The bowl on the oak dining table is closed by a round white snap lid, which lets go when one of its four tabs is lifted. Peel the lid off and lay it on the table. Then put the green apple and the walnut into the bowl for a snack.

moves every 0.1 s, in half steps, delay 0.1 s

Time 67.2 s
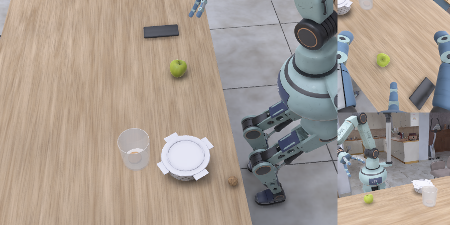C550 R510748584441557443445523580142t500418647i571541647m429541647e590661565

hold
R500504486497500497500
R501512466494500491500
R501522441489502486500
R503528417483502480500
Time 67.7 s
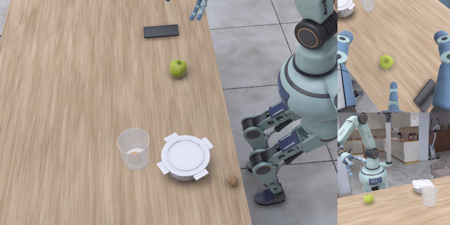C550 R511752575445558440448533579142t500418647i571541647m429541647e589660563

R502532404481502477500
R502534401481502477500
R502534401482502476500
R503534400481502474500
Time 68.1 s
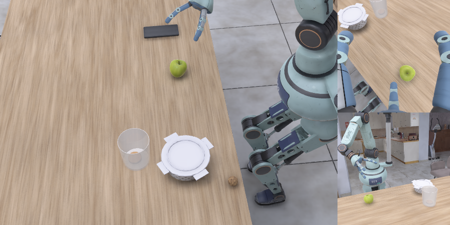C550 R511758555453558434456550575142t500418647i571541647m429541647e587660558

R503536400479502476500
R503536400479502476500
R503534402481502477500
R503534402481502477500
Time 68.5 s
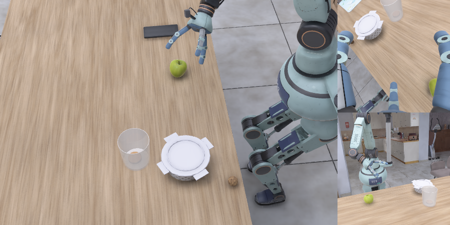C550 R512766533463555426468567566142t500418647i571541647m429541647e582663555

R502536398479502476500
R500536400479504476500
R500534402481504477500
R503536400481502477500
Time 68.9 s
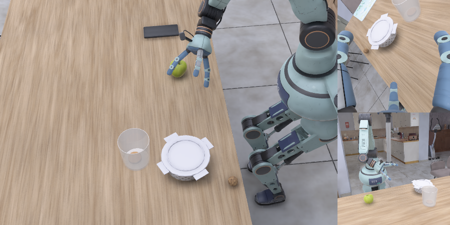C550 R513775508472549418485583554142t500418647i571541647m429541647e573668551

R503536402481502477500
R500536402481502477500
R500532408482502478500
R501530418483502480500
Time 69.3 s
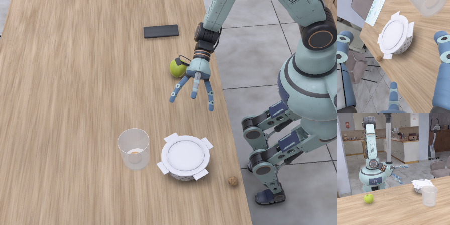C550 R513782487479542412501591542142t500418647i571541647m429541647e562675544

R501524435486502486500
R501516455490502490500
R499508476494502494500
hold
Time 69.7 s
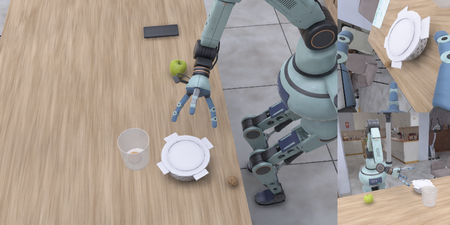C550 R513785479480538409508593537142t500418647i571541647m429541647e557681539

hold
R500500500i502501499m498501499
Ri514508491m486508491
Ri518510489m482510489
hold
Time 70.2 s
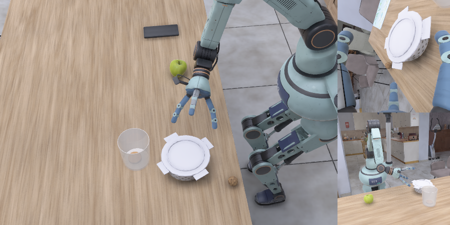C550 R513785478480537409508593536142t500418647i577544643m423544643e557681539

hold
hold
hold
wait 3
R497512491493500501500
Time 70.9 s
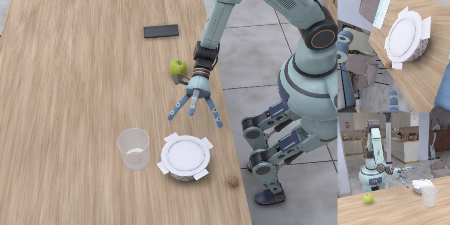C550 R513785478480537409508593536142t500418647i589551636m411551636e557681539

R493526481484500504500
R489536474477500505500
R488540470472500505500
R488542470470502507500
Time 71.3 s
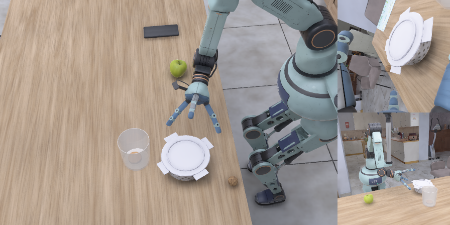C550 R512790474480525405505597524142t500418647i589551636m411551636e546694536

R488542470473502507500
R488534462477502505500
R488526453483500503500
R488514450
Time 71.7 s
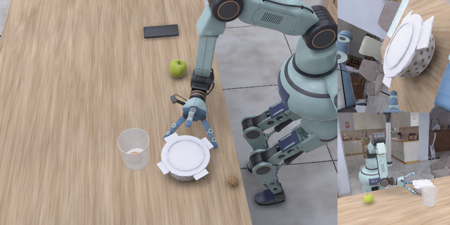C550 R509798466479506402501600506142t500418647i589551636m411551636e539710530

R490506449497502500500
R491502456
R492502466
R496500482
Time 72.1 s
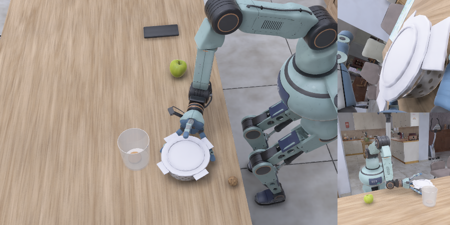C550 R506799455478503402501600503142t500418647i589551636m411551636e539713524

hold
hold
hold
R499496499t500505500i478488511m522488511
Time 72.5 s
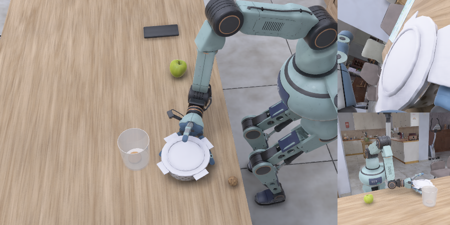C550 R506799454478503403501600503142t500418647i588551636m412551636e539713523

R499494496
hold
Rt500502500i494497504m506497504
Rt500501500
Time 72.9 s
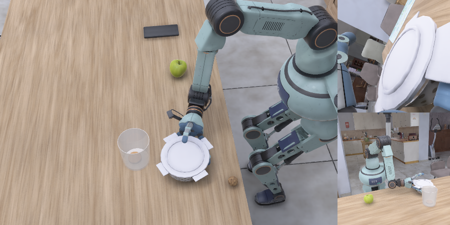C550 R506798454478503403501600503142t500424647i578543643m423542643e539712523

Rt500498500i492498503m507498503
Rt500504503i480490507m520490507
Rt500518505i463481508m537481508
Rt500534504i446471505m554471504
Rt500533502i441472502m558472501
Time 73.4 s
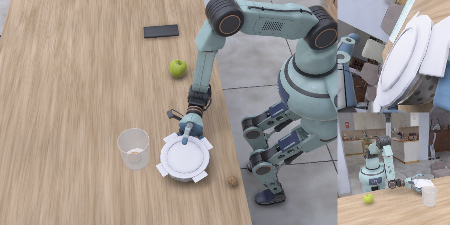C550 R506798454478504403501600503130t500440652i573532645m428532646e539712523

Rt500522500i442477501
Ri443482500m557483500
hold
hold
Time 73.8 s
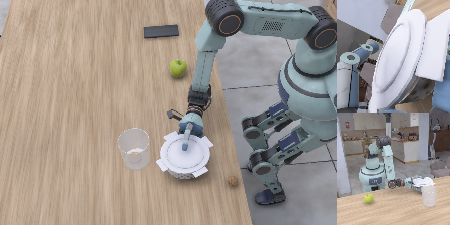C550 R506798454478504403501600503110t500462652i572522646m428522646e539712523

hold
hold
R500500500
R500502500
R501502501
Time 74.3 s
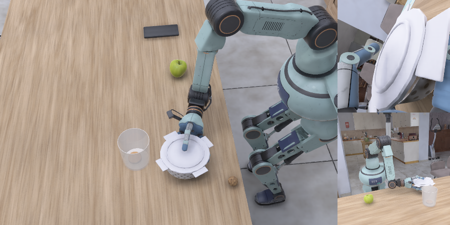C550 R506799454478504403501600503109t500462652i572522646m428522646e539713523

R501502501
hold
hold
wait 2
R500498500501500501500t500499500i444484500m556484499
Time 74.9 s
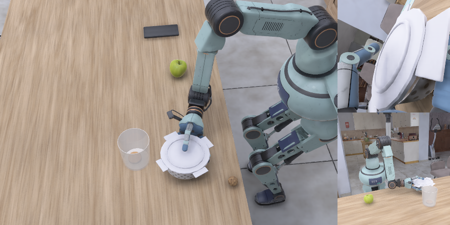C550 R506799454478504403501600504109t500462652i572522646m428522646e539713523

R499498499503500500500t500496500i448487501m551487501
R499498499504500499500t500489498i462495502m538495502
Rt500484495i474503501m525504501
R501500499504500499500t500486496i477505501m522505501
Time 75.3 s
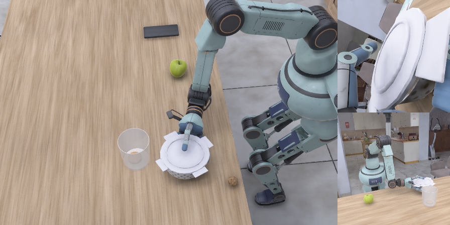C550 R506799454478506403501600506117t500452650i573523645m428523645e540711523

R501498499504500499500t500491497i473503501m526503501
R500498500504500499500i469498502m530498502
R500498500506500500500i465495502m535495502
R499498499506500500500i461493502m539493502
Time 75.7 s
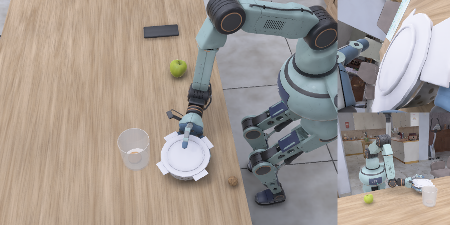C550 R506799453478510403502600510126t500444647i572532642m428532642e541709523

R500498497504500499500i457491501m543491501
R500500497504500499500i454490500m547490500
R500498500507500499500t500501500i450489499m550489499
R499500499507498499500i446489498m554488498
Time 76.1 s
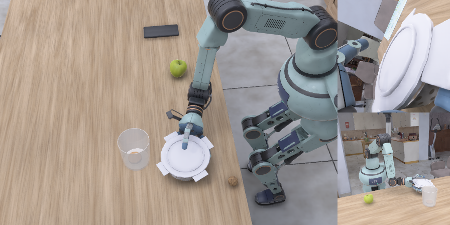C550 R506799453478514403503599514126t500444647i571531642m428532642e542707523

R500500497507498499500i443488498m557488498
R500504497509500497500i440488497m560488497
R500506497511500497500i438487496m563487496
R500508497513500499500i436487496m565487496
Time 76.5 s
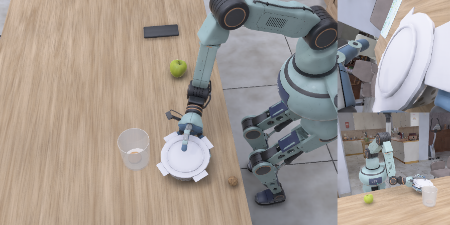C550 R506800452479521404504598520125t500444647i571531642m429531642e543705523

R500510494514500497500i435489495m565489495
R499508493517500495500i435490495m566491495
R499508493520500495500i434492495m566493495
R500510494518500496500i433494494m567495494
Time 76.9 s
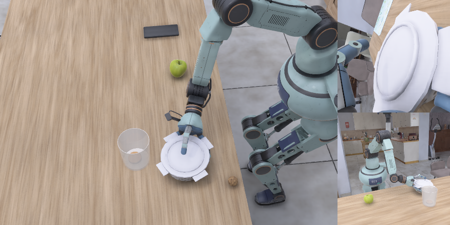C550 R505801452480532407507595531122t500444647i571528643m429527643e546700522

R500512497517500497500i433496494m567498494
R500514500516500496500i432499494m568501494
R501516504513500496500t500499500i432502493m569504493
R503516506513500496500i431505492m570507492
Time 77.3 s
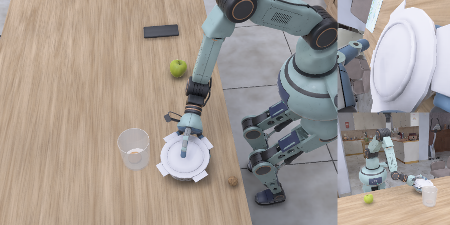C550 R505803452480540411509592539119t500444647i571521643m429520643e547698521

R503514509511500497500i430509492m571509492
R503514509511500497500i430511492
R503512511511500497500
R503512511511500497500
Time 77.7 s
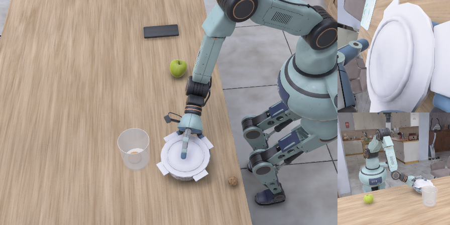C550 R506805453481545413510589544118t500444647i571514643m429515643e548697522

R504512510511500497500
R503508506510500499500m570514492
R503508506509500497500
hold
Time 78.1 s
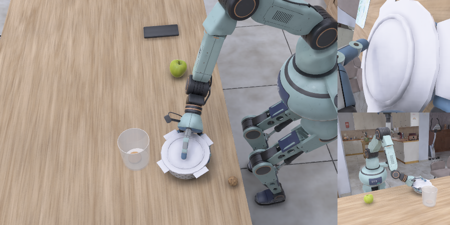C550 R506806454481549415510587548118t500444647i571515643m429515643e548696522

R501508504
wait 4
Rt500498500i435512495m565512495
Rt500493502i473506506m527506506
Ri500499503m500499503
Rt500494501i498497504m502497504
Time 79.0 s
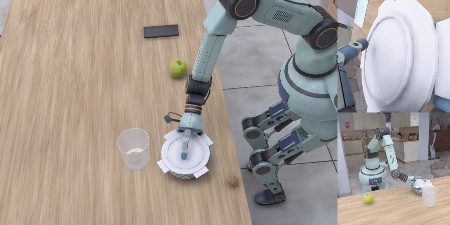C550 R506806455481550416511586549121t500439648i571517644m429518644e549695522

Rt500492500
Rt500492500i499499503m501497503
Rt500493500i503502501m498501502
Rt500492499i507505498m494504499
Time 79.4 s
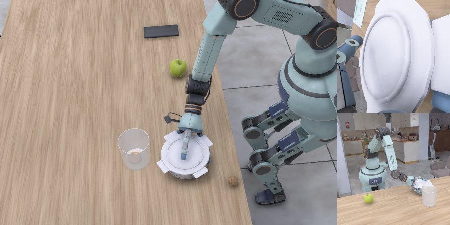C550 R506807455482551416511586550132t500430648i574516646m425516646e549696522

Rt500492498m495504497
Rt500492498i506505496m493505494
Rt500493498i502502498m496503496
Rt500494498i500500499m499501499
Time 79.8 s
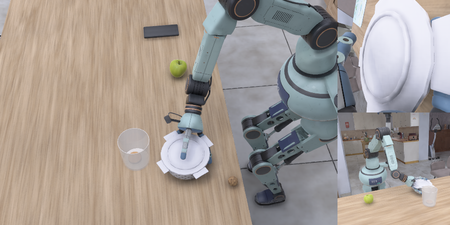C550 R506807455482551416511586550142t500420647i581521643m419521643e548696522

Rt500496499m501499501
Rt500500501i494511503m507510504
R501498501496500501500i493517503m508516504
R501496501489500503500t500502501i494515503
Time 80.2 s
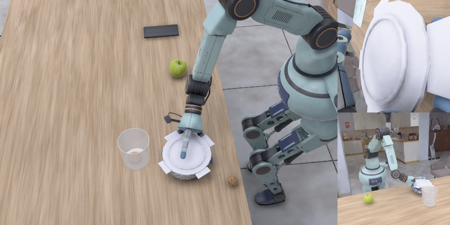C550 R506807455482551416511586549142t500416646i578526645m422526644e548696522

R500496503486500503500i496509501m504508501
R499494501486500503500i497506501m504506501
R499494501487500504500
R500496503486500503500
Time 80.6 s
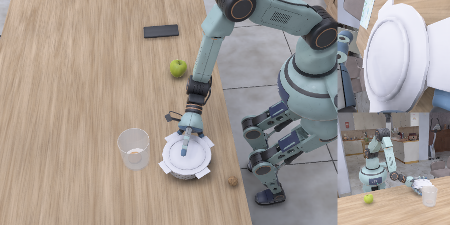C550 R506806455481542411509591541142t500418647i572540646m428539646e546699523

R501496504486500503500
R501494507486500503500i499500500
R507496527491500503500
R511498548496500501500
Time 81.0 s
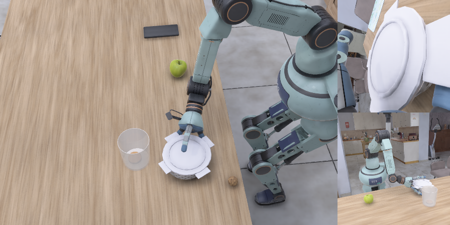C550 R507805457480532408507595532142t500418647i572541646m429541647e544702525

R512496550
R509498538
R505500520
hold
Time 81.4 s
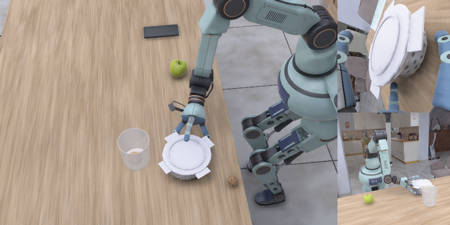C550 R509804466480531407507595531142t500418647i571541647m429541647e543701530

hold
hold
R497498508500494500500t500512500i490494500m510494500
R495498521503486500500
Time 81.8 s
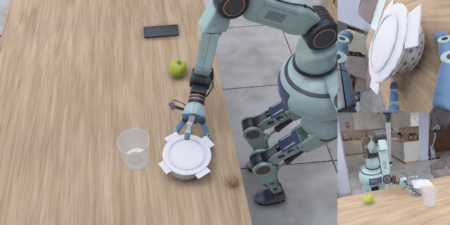C550 R509804468483532407506595531135t500424647i566538647m435538647e543701531

R492496532504480501500t500511500i491495500m509494500
R491494537507474502500t500507499i491495499m509495499
R491496539507472502500t500506500i491495500m509495500
R489496538507472502500t500505500i491495500m509495500
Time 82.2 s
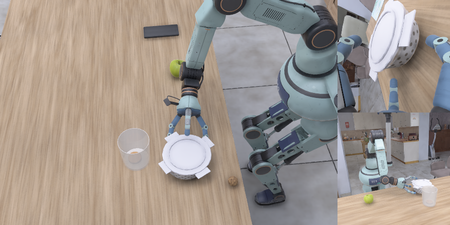C550 R508803475497536407499593536113t500434647i556532647m445532647e542701537

R483494531507472502500t500506500i490494500m510494500
R477494522507472502500t500507500i490494500m510494500
R470496515507472502500t500508500i490494500m510494500
R465496506507474502500t500508500i490494500m510494500
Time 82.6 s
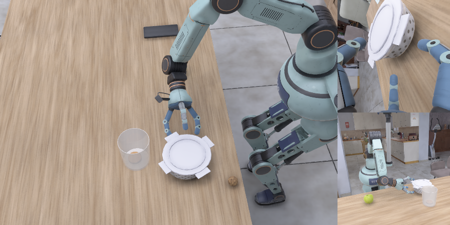C550 R504802480516541410490591539091t500442647i544526647m456526647e540704539

R460494502507472502500t500508500i490494500m510494500
R459494501507472502500t500508500i490494500m510494500
R458496499507474502500t500508500i489494500m511494500
R459496498506474500500t500511500i489494500m511494500
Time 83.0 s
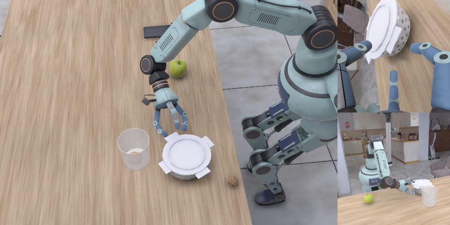C550 R495801481534546418481589542067t500452647i533519647m467519647e537713538

R460494499506474500500t500512500i495497500m505497500
R465496501506478503500t500512500i495497500m505497500
R473496501504484501500t500512500
R482498498503488500500t500503499i494497498m506497498
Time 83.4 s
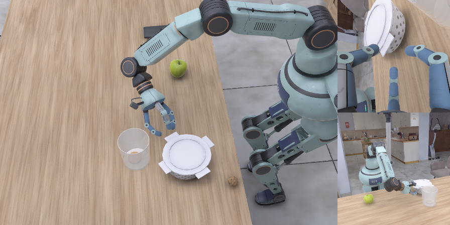C550 R488800481547550427473587542046t500466647i526515647m474515647e533725535

Rt500513496i481489492m519489492
R497500500t500505499i494497498m506497498
Rt500515495i486492493m514492493
Rt500498502i510506504m490506504
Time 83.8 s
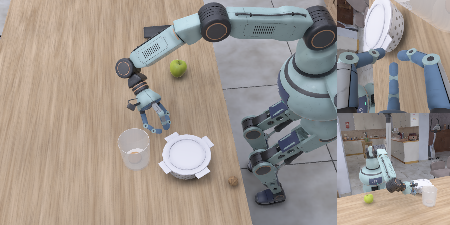C550 R487800481549550428472587541017t500479643i512507642m488507642e533728535

R501500496t500500502i503501504m497501504
R509500486t500498503i504502505m496502505
R516500476
R520502472t500504500i496498500m504498500
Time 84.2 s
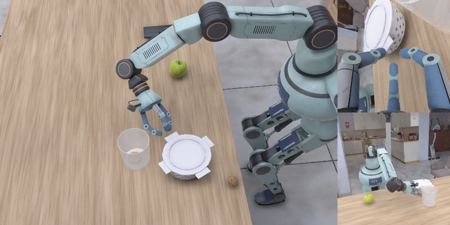C550 R489800478549550428472587541025t500477646i517510647m483510647e533726533

R522502471t500504500i496498500m504498500
R520500472t500504500i496498500m504498500
R516500476t500504500i496498500m504498500
R509502486t500504501i496497500m504497500
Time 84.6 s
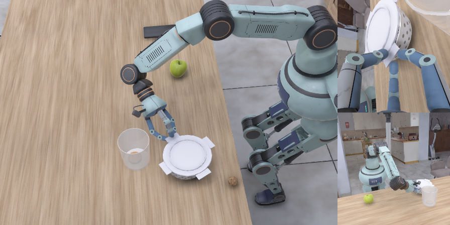C550 R493800472549550428472587541015t500482646i513507647m488507647e534723530

Rt500504501i496497500m504497500
Rt500504500i496497500m505497500
Rt500506500i495498500m505497500
Rt500506500i495498500m505497500
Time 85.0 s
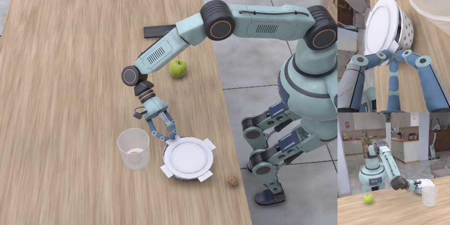C550 R493801472549550428472587541006t500486647i509505647m492505647e535722530

Rt500501500i495497500m505497500
Rt500511493i486491490m515491489
Rt500522485i473484476m528483475
Rt500523485i472485474m528484473
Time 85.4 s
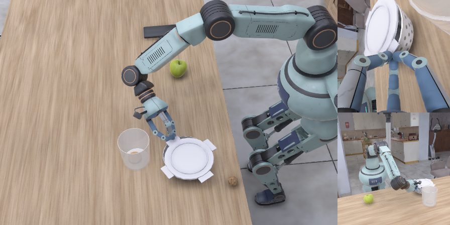C550 R493801472549550428472587541000t500491645i505501646m495501646e535722530

Rt500521487i472486476m528486476
R497502503t500521487m528485475
R496502507t500500502i498501501m501501501
R493502513
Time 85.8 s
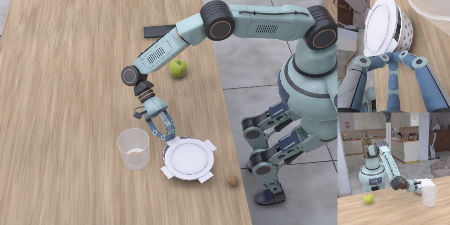C550 R493801473549550428472587541000t500492645i506501646m495502646e534723530

R493500513t500502502
R491500511t500505500
Rt500504498i492496496m508496496
Rt500517489i477487483m523487483
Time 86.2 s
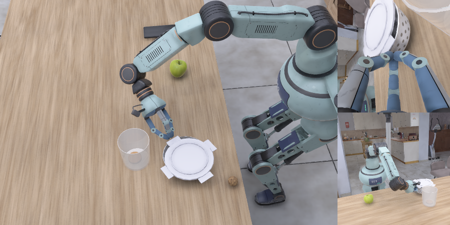C550 R491801475549550428472587541000t500492647i506504648m493504648e534724532

Rt500527481i465480468m535480468
Rt500529479i464479464m536479464
R501500501t500524483i468482470m532481470
R513500507500508500500t500514489i479487480m521487480
R525498512500516500500t500494497i501500494m499500494
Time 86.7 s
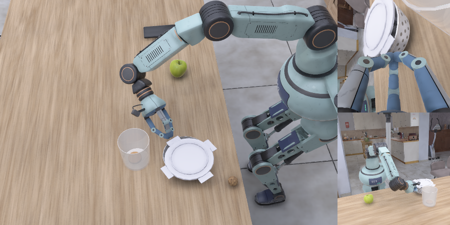C550 R492801475547550427473587542000t500493646i505502647m495502647e534722532

R539496518500524500500t500480500i518510499m482509499
R548496521500530500500t500480501i520511501m480511501
R553496524500534500500i517510503m483510503
R556496524501534501500t500495501i508505502m492505502
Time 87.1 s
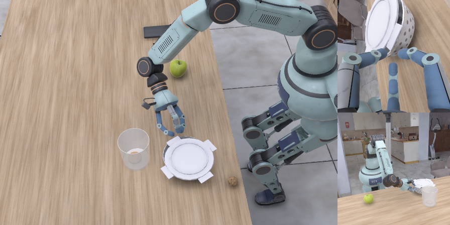C550 R501800479530549418482587546034t500474646i522511646m478511646e540705537

R556498521503532500500i502502501
R553498518501532499500m500501500
R551498509500532500500i499500500
R548498501500532500500m501500500
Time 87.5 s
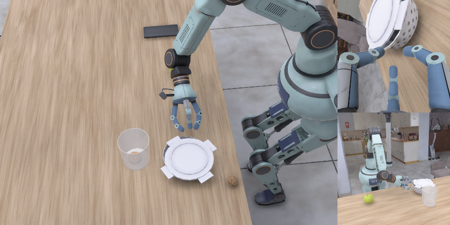C550 R512800483509550414494587549038t500473646i524513647m476513646e547692540

R545500489501532499500t500501500
R544502480501532499500i499500500m501500500
R540502470500532500500
R539502465500532500500i499500500
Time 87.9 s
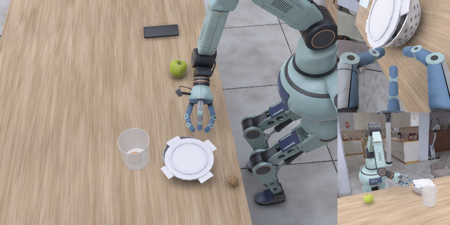C550 R522800478485550415508587549037t500474646i523513647m477513647e553686536

R539502462500534500500
R537502461500534500500
R535502464500530500500
R529502469500528500500
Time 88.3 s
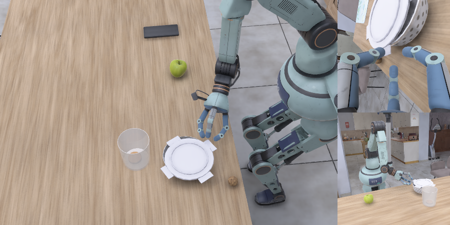C550 R529800471467550420519587546037t500474646i523513647m477513647e557683527

R522502476500522500500
R516502485500516500500
R507500493
hold
